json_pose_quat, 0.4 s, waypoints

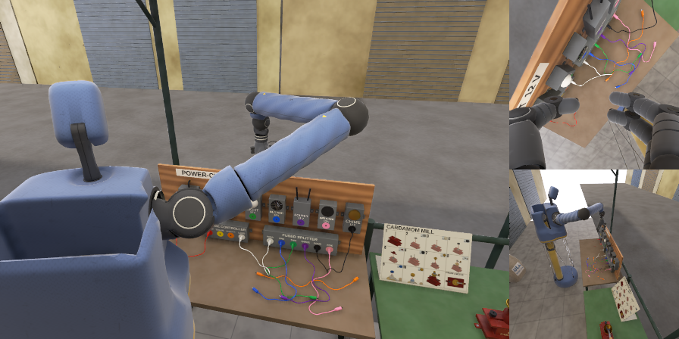R 610 -488 515, -1 -1 -100, -97 -23 1, 44, tips 0 -34 158, 15 32 160, -15 32 160. Base. Camera -655 -364 1197, 89 -6 -46, -8 -100 -1
{"arm": {"position": [0.610, -0.488, 0.515], "rotation": [0.007, 0.785, -0.619, 0.001], "gripper": 0.044, "thumb": [0.000, -0.034, 0.158], "index": [0.015, 0.032, 0.160], "middle": [-0.015, 0.032, 0.160]}, "base": [0.000, 0.000, 0.000]}

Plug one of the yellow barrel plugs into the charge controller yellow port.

{"arm": {"position": [0.610, -0.490, 0.514], "rotation": [0.006, 0.785, -0.620, 0.000]}, "base": [-0.012, -0.074, 0.090]}
